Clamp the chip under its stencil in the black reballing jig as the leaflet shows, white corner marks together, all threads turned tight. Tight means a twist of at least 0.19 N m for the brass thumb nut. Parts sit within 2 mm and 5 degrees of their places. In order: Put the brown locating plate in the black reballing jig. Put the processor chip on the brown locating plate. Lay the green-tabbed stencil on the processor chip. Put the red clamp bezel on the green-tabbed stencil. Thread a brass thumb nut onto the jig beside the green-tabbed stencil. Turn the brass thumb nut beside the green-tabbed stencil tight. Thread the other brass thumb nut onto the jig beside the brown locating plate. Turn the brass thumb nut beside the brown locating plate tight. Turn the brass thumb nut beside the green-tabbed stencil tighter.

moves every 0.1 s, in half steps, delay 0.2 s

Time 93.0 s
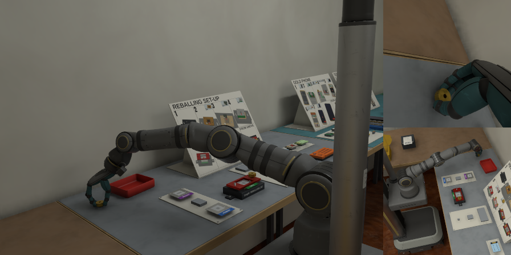C513 R424619513500600500400500506018t512525604i517555605m503556605e521567481

R553424512500448500500
R571448517500446500500
R584474519499446502500
R591490519497448501500
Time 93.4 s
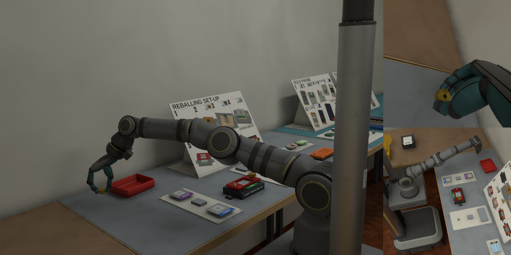C513 R428607514500600500401500487018t512525604i517555605m503555605e521569481

R611496523498440499500
R633498526498426499500
R655498532500414500500
R668498535498408499500
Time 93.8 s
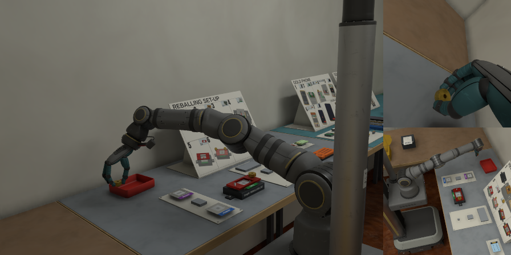C513 R441604517500600500409500459018t512525604i517555605m503555605e530562489

R672500536498406499500
R672500536498406499500
R672500536498404499500
R672498536499404497500
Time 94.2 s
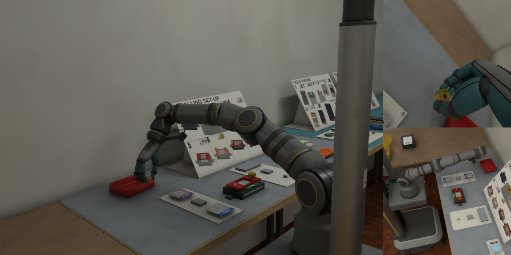C513 R466604522500600501437500422018t512525604i517555605m503555605e542559496

R670498535499404497500
R670500535499406497500
R663500535499410497500e562476509
R653500532498416496500e563476504
